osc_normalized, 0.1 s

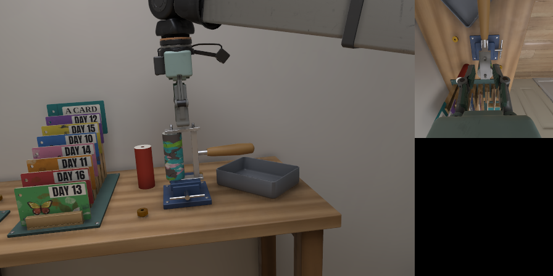R 708 616 178, 1 0 -100, -100 -1 -1, 37. Camera 10 642 299, 97 -11 -24, -12 -99 -6

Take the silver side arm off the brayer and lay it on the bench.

[-0.001, 0.001, -0.008, 0.000, 0.000, 0.000, 0.24]
